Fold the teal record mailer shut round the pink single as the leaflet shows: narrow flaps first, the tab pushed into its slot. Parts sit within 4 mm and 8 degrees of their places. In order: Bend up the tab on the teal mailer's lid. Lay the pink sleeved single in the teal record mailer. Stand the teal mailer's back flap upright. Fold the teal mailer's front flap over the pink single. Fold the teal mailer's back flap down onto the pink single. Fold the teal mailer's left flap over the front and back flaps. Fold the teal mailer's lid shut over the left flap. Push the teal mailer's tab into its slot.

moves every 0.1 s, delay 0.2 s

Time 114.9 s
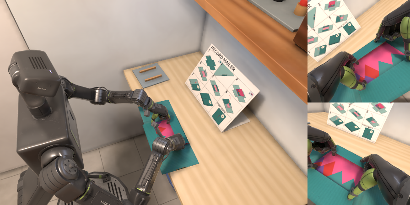C549 R521758407486593535591498542078t515483621i516609623m506543574r490540566l478539560e471740317 L507758439503599486402500480039t515490623i515416625m506456574r490460566l478461559e419741473

Lt501499501i500494499
Lt501496501i500497500
Lt500495500i500499500
Lt500494500i500501500
Li500503500
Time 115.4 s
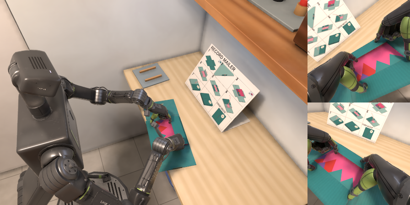C549 R520758407485593534591499542077t515483621i516607623m506543574r490540566l478539560e471740317 L507758439502599486402499481053t516498623i515404624m506456574r490460566l478461559e419741473

Lt499495500i500505500
Lt499496500i500506500
Lt498496501i500507501
L499500500i501506501
Lt499497501i500504501
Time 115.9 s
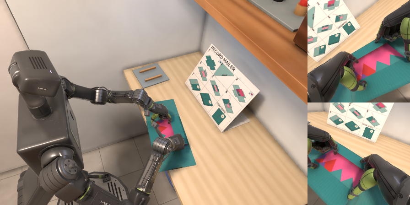C549 R520758407485593534591499542076t515483621i516606624m506543574r490540566l478539560e471740317 L507758439502599486402499481043t515492623i515412625m506456574r490460566l478461559e419741473

R498499502500504500500 Lt499496500i500502500
R497500504500509500500 Lt500496500
R495500506500512499500
R495500506500513499500 Lt500497500
R496500504500509499500 Lt500497500
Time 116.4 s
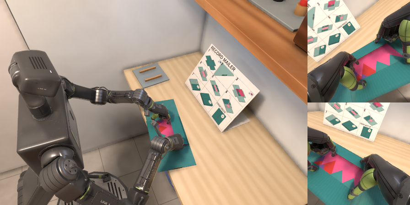C549 R520758409490593536595498532076t515483621i516606624m506543574r490540566l478539560e469742320 L507758439502599486402499481039t515490623i515416625m506456574r490460566l478461559e419741473

R498500502500504500500
hold
hold
L499501500500500498500
L499502500501500497500t500498501
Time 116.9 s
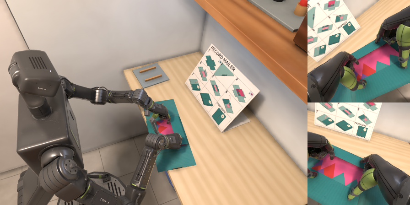C549 R519758410494593537597498523076t515483621i516606624m506543574r490540566l478539560e467744322 L507758439502599486402499481038t515489623i515416625m506456574r490460566l478461559e419741473

hold
hold
hold
R500500500 L500503500t500503500i500495500
R501500500 L501503500t500509500i500491500
R502500501 L502503500t501511500
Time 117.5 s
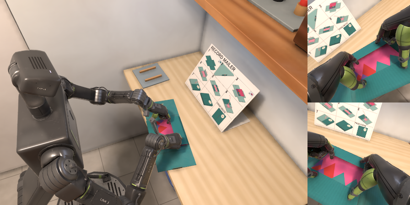C549 R519758410493593537597498523076t515483621i516606624m506543574r490540566l478539560e467744322 L507758439504599487402502481038t515489624i515416625m506456574r490460566l478461559e418741474

R502499501 L502503500t501511500i500495500
R502499500 L502503500t501511500
R502500500 L502503500t501511500i500494500
R502500500 Lt501510499i500491499
R502500501 L500504499t501510499i500489499
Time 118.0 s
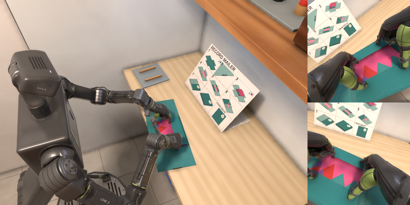C549 R520758410493593537597498523075t515483621i516603625m506543574r490540566l478539560e468744322 L509758440504599487402502481046t516495625i515412626m506456574r490460566l478461559e419741473

R502500501 L500504499i500488498
R502500501 Li500486498
Li500485497
Lt500507498i500484497
Lt499501500i500494499
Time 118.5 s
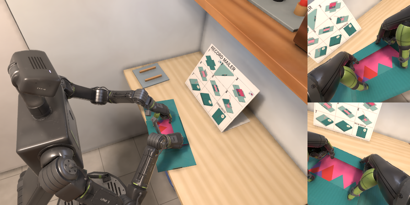C549 R521758410493593537597498523075t515483621i516603625m506543574r490540566l478539560e468743323 L509758440504599487402502481051t517501625i515413626m506456574r490460566l478461559e420740473

Lt498493501i500502500m500500497r500500498l501500498
Lt499492501i501504500r500500497
Lt499494500i501501500m500500497l501500497
Lt499495500i500498500m500500497r500500497
Lt499499499i499492499m500500503r500500502l500500502
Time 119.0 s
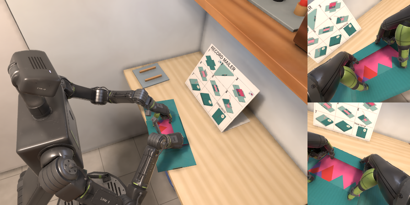C549 R522758410494593537597497523075t515483621i516603625m506543574r490540566l478539560e468743323 L509758440504599487402501481051t516501625i515414626m506456572r490460564l479461558e420740473

Lt499498500i499491499r500500502l500500502
L500503500t498506500i499482498
R501500500 L502503501t499507500i500479497m500500501r500500502l500500501
L503503501t499508500i500478496l500500501
R502501500 L504504501t499509498i500478494
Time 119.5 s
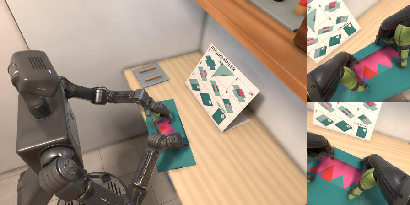C549 R521758410494593537597497523075t515483621i516604625m506543574r490540566l478539560e468743323 L509758440504599487402501481051t516501624i515413626m506456574r490460565l479461558e420740473

Lt499509498i499479494
R501500501 L502503501
Lt500507498i499481494
R500501501 L501503501500499499500i499484494
hold
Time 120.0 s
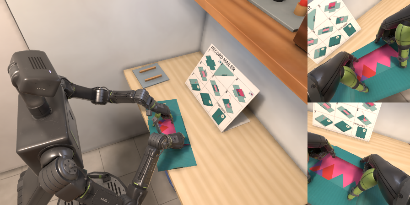C549 R523758410494593537597497523077t515483621i516607623m506543574r490540566l478539560e469743323 L510758440504599487402501481063t514508624i515403626m506456574r490460566l479461559e421740473

Lt502499501i499492497
Lt502492502i500502500m500500499r500499499l500500499
Lt502486503i500509502m500500497r500500497l500500497
Lt502483503i500510502l501500497
Lt502481503i500509501m500500497r500500497
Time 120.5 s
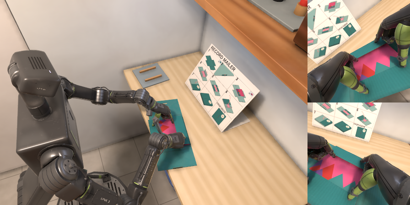C549 R523758410494593537597497523077t515483621i516606624m506543574r490540566l478539560e469743323 L511758440504599487402501481065t513510624i516403626m506456574r490460566l479461559e421740473

Lm500500497r500500497l501499498
Lt501486502i500501500m500500497r500500497l500500498
Lt501489502m500500497r500500497l500500498
Lt501504499i499481496m500501504r500500502l500500502
L500503500t501510498i499478496m500502504r500500504l500501503
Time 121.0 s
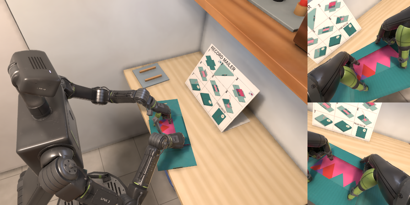C549 R523758410494593537597498523076t515483621i516605624m506543574r490540566l478539560e469743324 L511757440503599486402501480050t514503625i516419629m506456569r491460561l479460555e421740473

L499500499t501511497m500500505
L498496499t501510497l500500502
R499499500 L499490500t500506498i500489497m500499502r499500502l500500502
L500486500t500502499i501492497
L500483500t500498501
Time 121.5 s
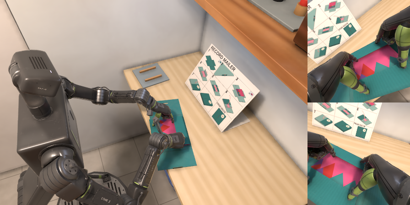C549 R523758411494593537597497523076t515483621i516606624m506543574r490540566l478539560e469743324 L511757440504599487402501480068t515512623i515401625m506457573r491460564l479461558e421740473

L499485499t500496501i500501500
L499491499i500501500
L499496500t500498501
hold
L499499500
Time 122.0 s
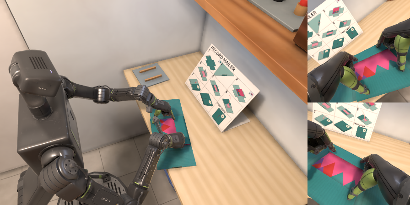C549 R523758411493593537597498523076t515484621i516606624m506543574r490540566l478539560e469743324 L511751440505599487402502480068t515511623i515399625m506457574r490460566l479461559e423738473

hold
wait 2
L500500500
hold
hold
L500499500t500498500i500498499
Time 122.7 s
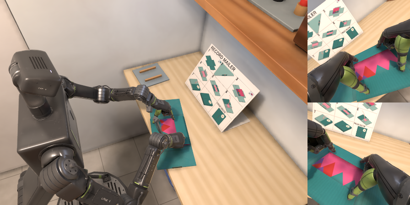C549 R523758411493593537597498523076t515484621i516606624m506543574r490540566l478539560e469743324 L511751440505599487402502480066t515510624i515401626m506457574r490460566l479461559e423738473

L506499505499497501500t500486501i500509500
L512499511497494502500t500486501
L516498513497492503500t500487500
L516498513497492503500t500490500i500507499
L516498513497492503500t500497500i500502500
L516499514497492503500t501482499i501518499m500500498r500499498l500499499
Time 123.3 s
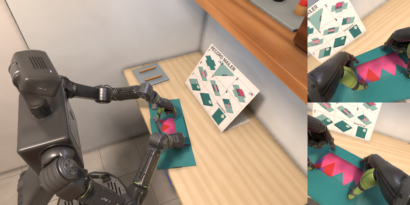C549 R523758411493593537597498523076t515484621i516605624m506543574r490540566l478539560e469743324 L516751444503599484404498473048t515496625i515410626m506457574r490460566l479461559e427736472

L516498514497492502500t499500500i500501500m500499500r500499500l501500500
L516498514497492502500t501483498i501517498m500500498r500500499l501500499
L516499513497492503500t499505500i499495500m500500501r500500501l500500501
L515499512498492503500
L509499507499495501500l500500501
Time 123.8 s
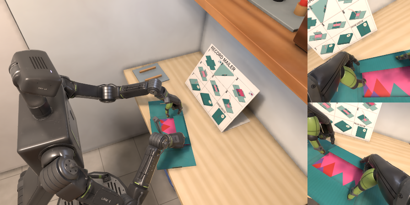C549 R523758411493593537597498523076t515484621i516605624m506543574r490540566l478539560e469743324 L525750451500598478409491459031t515485624i516421626m506456574r490460565l479461559e434732470

Lt500504500
hold
L498499500500500500500
L499503500
L499507500
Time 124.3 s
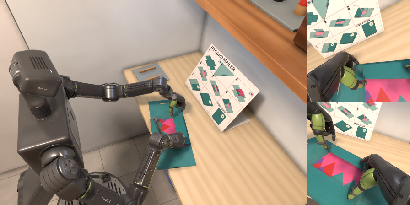C549 R523758411493593537597498523076t515484621i516605624m506543574r490540566l478539560e469743324 L530750454500597476413488453036t515488624i515417626m506456574r490460566l478461560e437729468

L499509500
L499509500
L499506500
hold
hold
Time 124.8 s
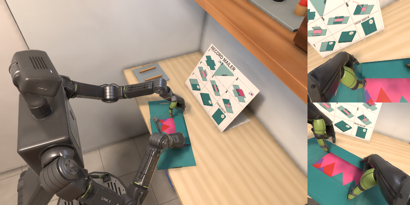C549 R523758411493593537597498523076t515484621i516605624m506543574r490540566l478539560e469743324 L529755454499597476413488453036t515489624i515417626m506456574r490460566l479461560e436730468

L499503499501500498500
L498507499502500497500
L498508499
L499506499
L499505499500500499500
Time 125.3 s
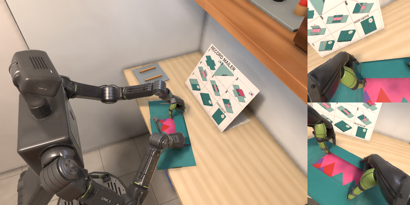C549 R523758411493593537597498523076t515484621i516605624m506543574r490540566l478539560e469743324 L529757454501597477412490453036t515489624i515417626m506456574r490460566l479461560e435732468

L499505500
hold
hold
hold
Lt501489500i500499500
